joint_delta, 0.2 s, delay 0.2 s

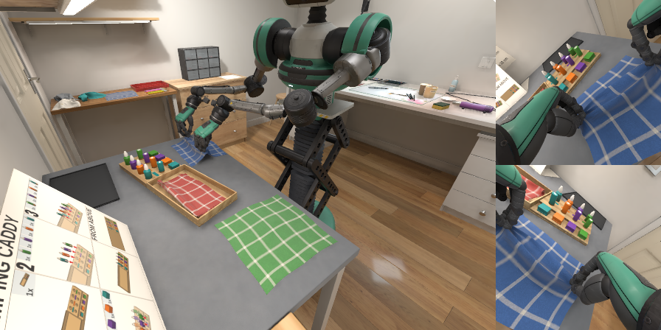R joints -20 35 26 110 49 -61 -9, 390 -442 44, 1 5 -100, 100 0 1, 0, tips 15 38 123, 23 46 124, 7 49 123, -10 43 56, -22 42 51. L joints 58 -13 -89 69 17 -71 75, 414 -250 46, 1 -5 -100, -96 27 -2, 0, tips 15 -48 121, 22 -52 125, 5 -51 123, -10 -43 56, -22 -42 51. Torso joints 298. Base. Camera 882 557 512, -57 -63 -52, -74 68 -2

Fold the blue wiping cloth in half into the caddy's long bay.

R499510512514511482504500t505529485i495486493m497489494r500500500l500500500 L508501511516505479498500t503483492i498512494m501508495r500500500l500500500 B500500500
